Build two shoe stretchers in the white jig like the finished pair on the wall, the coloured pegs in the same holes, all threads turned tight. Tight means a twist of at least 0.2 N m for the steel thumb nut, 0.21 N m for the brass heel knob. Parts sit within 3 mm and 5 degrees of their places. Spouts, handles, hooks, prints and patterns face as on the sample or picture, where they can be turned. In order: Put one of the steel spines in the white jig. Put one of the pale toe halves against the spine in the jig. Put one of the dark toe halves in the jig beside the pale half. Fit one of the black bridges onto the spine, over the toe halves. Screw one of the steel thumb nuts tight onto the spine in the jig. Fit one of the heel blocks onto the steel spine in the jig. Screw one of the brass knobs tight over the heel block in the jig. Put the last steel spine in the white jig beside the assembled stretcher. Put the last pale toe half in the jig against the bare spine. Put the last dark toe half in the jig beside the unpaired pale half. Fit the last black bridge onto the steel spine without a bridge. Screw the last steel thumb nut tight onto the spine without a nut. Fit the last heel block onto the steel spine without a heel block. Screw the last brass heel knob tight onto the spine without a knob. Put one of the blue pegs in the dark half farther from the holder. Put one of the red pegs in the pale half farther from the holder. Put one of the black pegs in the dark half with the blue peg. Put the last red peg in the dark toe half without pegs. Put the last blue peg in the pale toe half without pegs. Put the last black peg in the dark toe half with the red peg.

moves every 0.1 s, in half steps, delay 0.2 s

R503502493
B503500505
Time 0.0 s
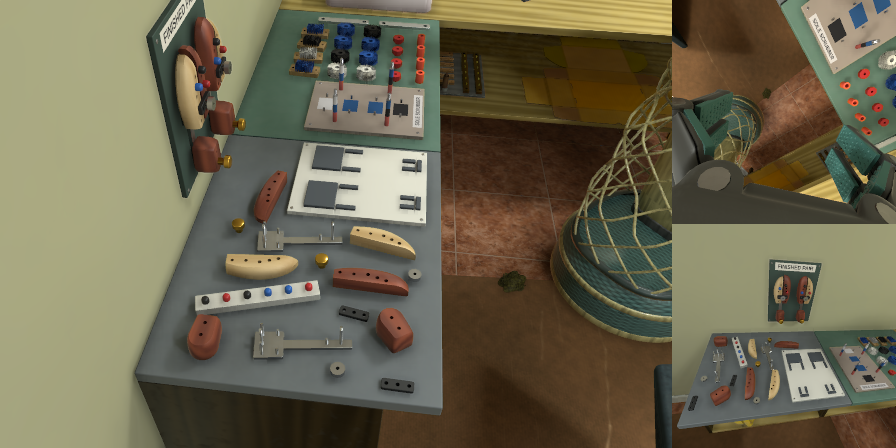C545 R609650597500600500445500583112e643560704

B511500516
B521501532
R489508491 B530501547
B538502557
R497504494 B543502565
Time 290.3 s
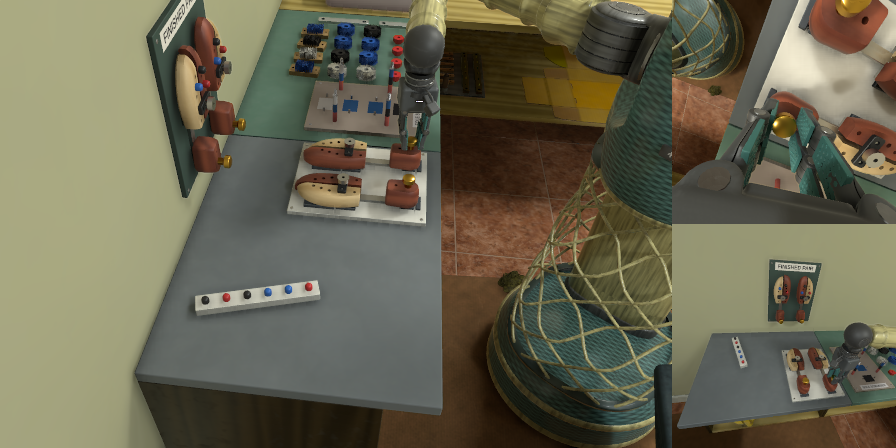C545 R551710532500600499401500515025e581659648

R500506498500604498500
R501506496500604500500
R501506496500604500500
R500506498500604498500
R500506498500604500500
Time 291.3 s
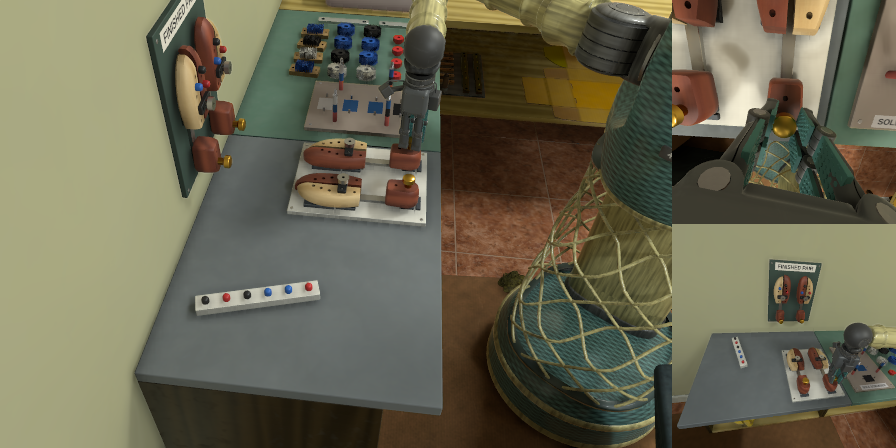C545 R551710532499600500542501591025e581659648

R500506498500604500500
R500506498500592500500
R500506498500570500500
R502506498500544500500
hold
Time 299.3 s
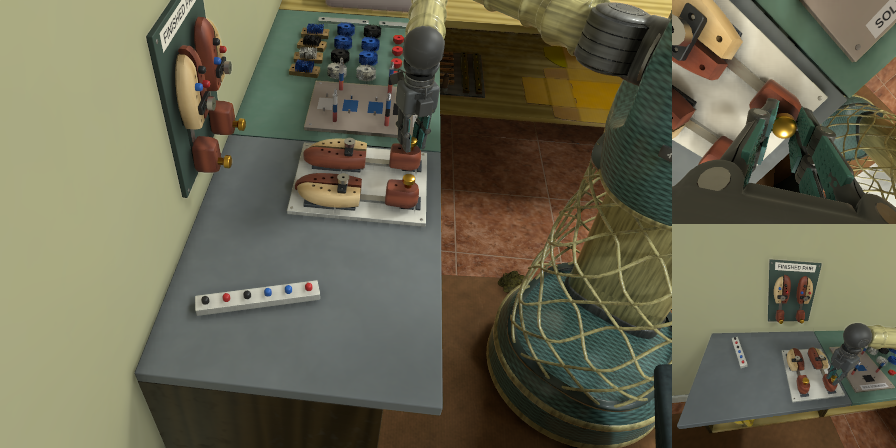C545 R551711532500600500597500525025e581660648

hold
R502504498500502500500
hold
hold
R502504498500500500512
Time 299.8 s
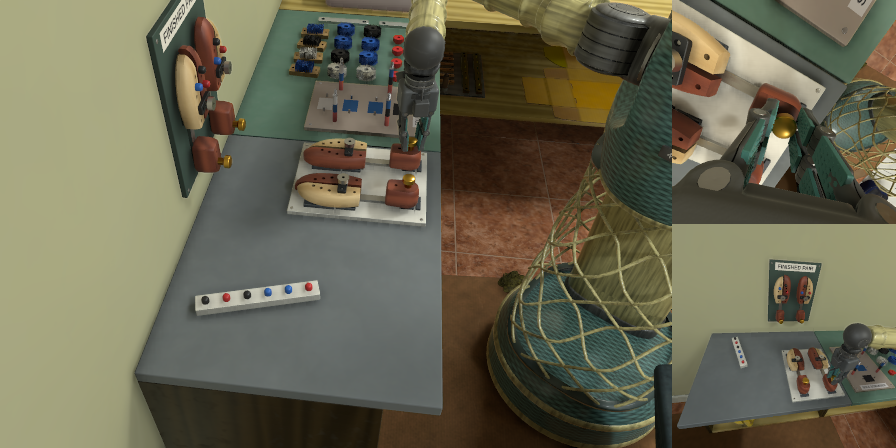C545 R551711532499600500600500510025e581660648

hold
hold
hold
R500500498500488500500
R500500498500462500500
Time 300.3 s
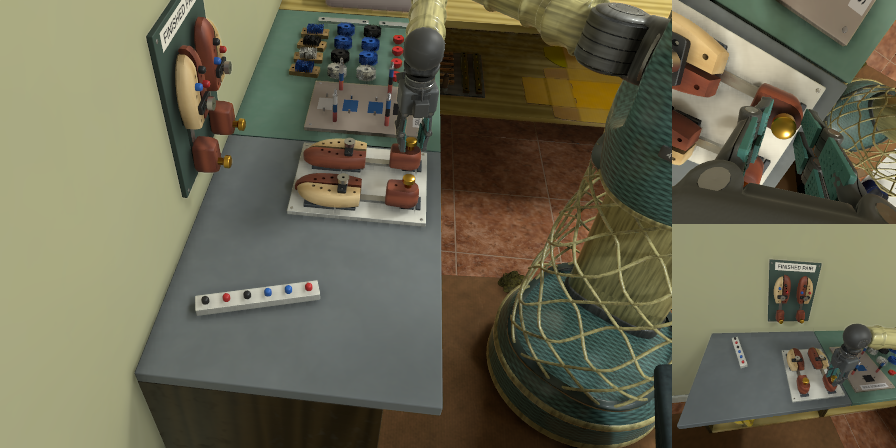C545 R551711532500600500600500510037e581660648

R500500498500436500500
R502500498500416500500
R502500500500404500500
R502502500500398500500e511494508
R502502498500398500500
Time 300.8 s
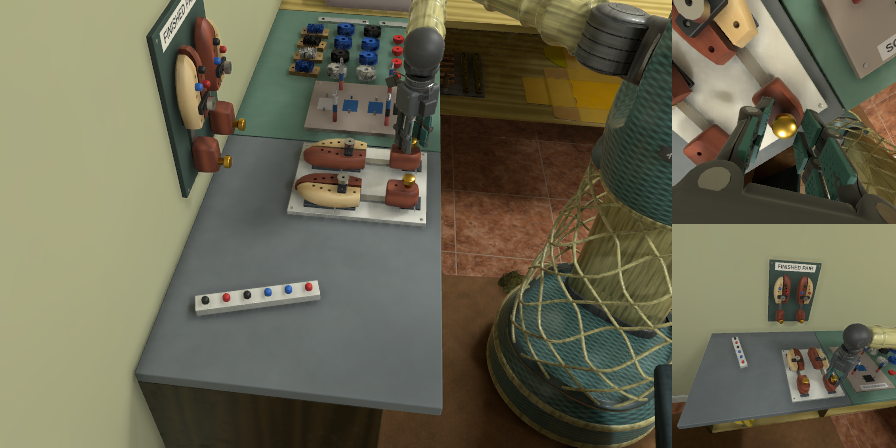C545 R551711532500600500581500559037e581660648

R502500498500400500500
R502500498500400500500
R500500498500400500500
R500502498500400500500
R502502500500398500500
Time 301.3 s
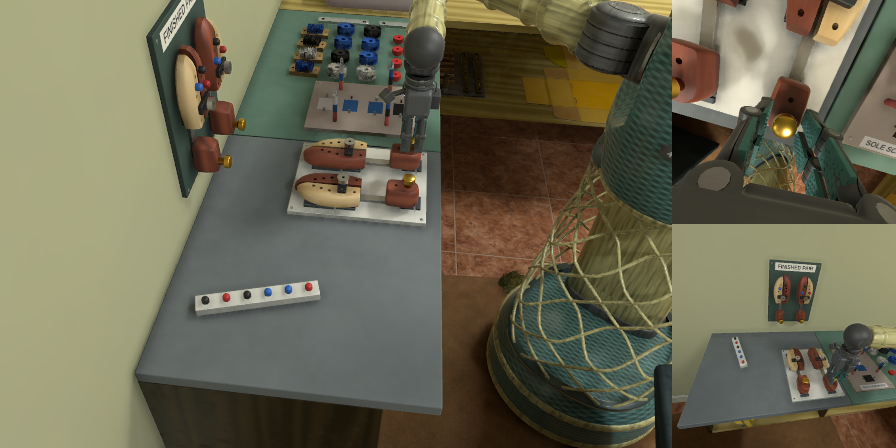C545 R551711532500600500490500599037e581659648

R502500500500398500500
R502500498500398500500
R502500498500400500500
R502502498500400500500
R502500498500398500500
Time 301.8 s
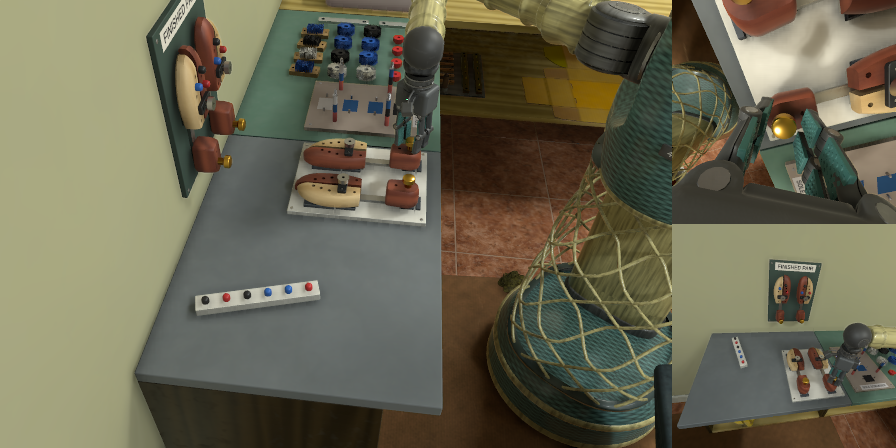C545 R551711532500600500418500557037e581659648

R502500498500398500500
R500500498500400500500
R500502500500400500500
R502502500500400500500
R502500498500400500500
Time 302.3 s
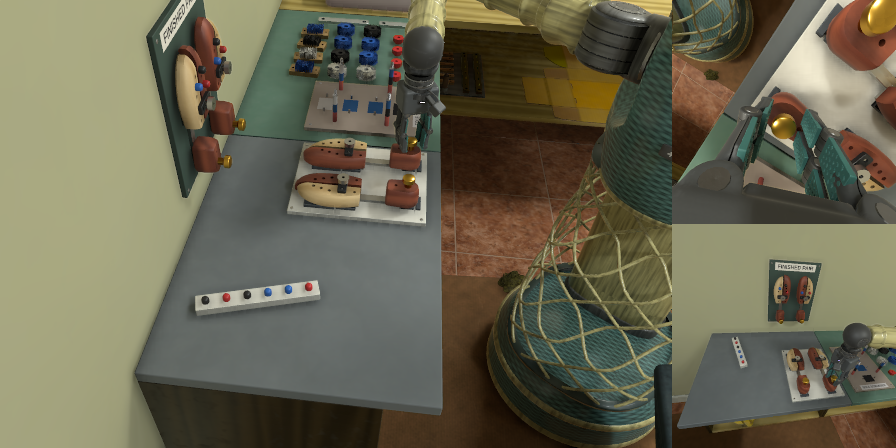C545 R551711532500600500406500466037e581659648

R502500498500400500500
R502500498500398500500
R502500498500398500500
R502500498498398500500
R500502498498400500500
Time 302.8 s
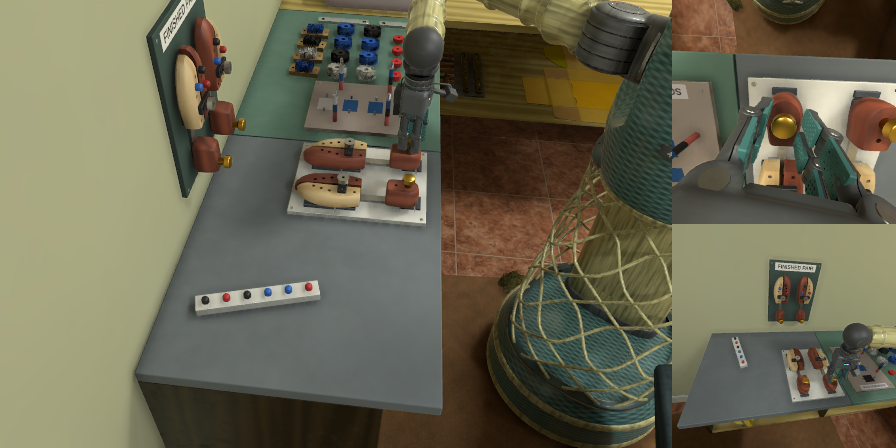C545 R551710532500600501483501401037e580659648

R500502500500400500500
R502500500500400500500
R502500498500400500500
R502500498500416500500
R502502498500436500463e507494505
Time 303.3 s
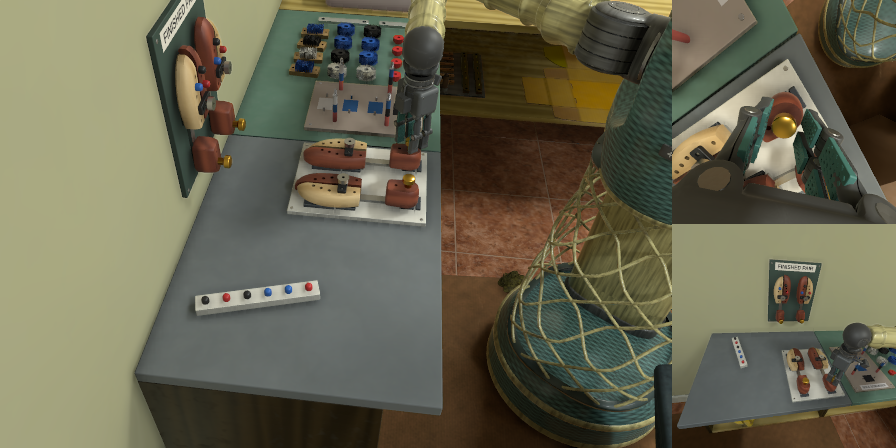C545 R551710532500600500563500422037e581659648

R502502498500462500500
hold
hold
R502500498500502500500
R502502498500522500500
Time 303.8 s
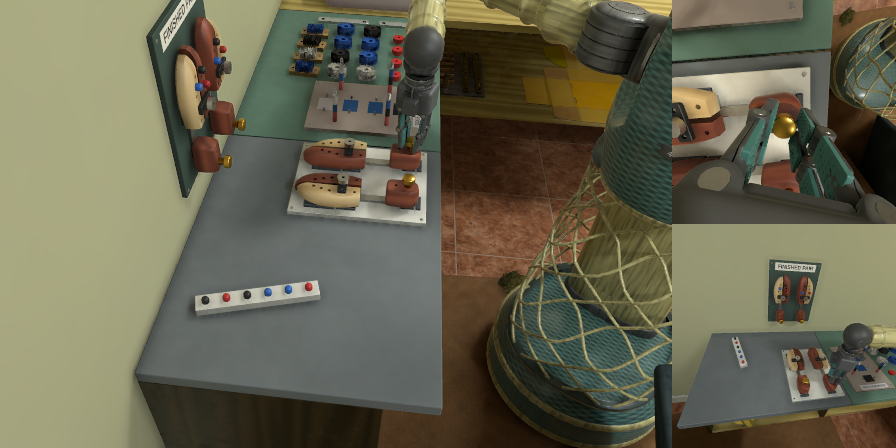C545 R551711532500600500589500454025e581658648

R502504498500548500500
R502504498500572500500
R502504498500592500500
R502504498500600500500
R502504498502602500500
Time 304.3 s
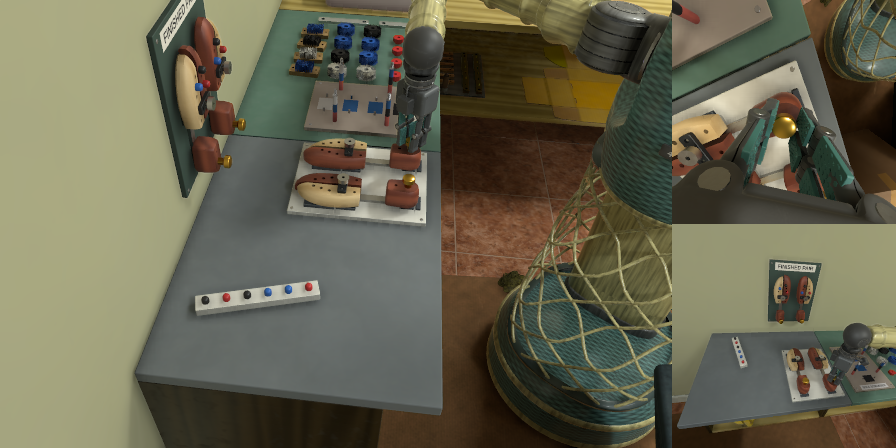C545 R551711532500600500555500417025e581658648

R502504498502602500500
R502504498500604500500
R502504498500602500500
R502504498502602500500
R502504498502602500500
